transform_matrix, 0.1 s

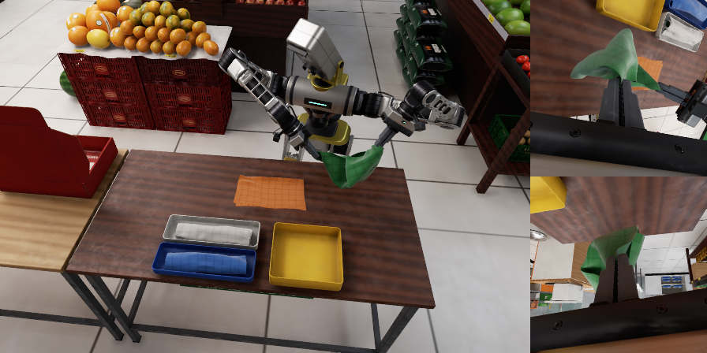R 396 63 267, -1 69 -73, -97 -18 -16, 2. L 377 273 364, 32 -41 -85, 21 -85 49, 3. Base. Camera 1373 213 1159, -65 -23 -72, -34 94 0
right matrix: 0.244 -0.970 -0.008 0.396 -0.703 -0.182 0.688 0.063 -0.668 -0.162 -0.726 0.267; gripper: 0.002
left matrix: 0.923 0.207 0.324 0.377 0.335 -0.848 -0.411 0.273 0.190 0.488 -0.852 0.364; gripper: 0.003
base: 0.000 0.000 0.000

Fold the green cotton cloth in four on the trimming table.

right matrix: 0.276 -0.961 0.031 0.398 -0.761 -0.199 0.617 0.044 -0.587 -0.194 -0.786 0.298; gripper: 0.000
left matrix: 0.950 0.063 0.305 0.374 0.206 -0.862 -0.463 0.271 0.234 0.503 -0.832 0.354; gripper: 0.001
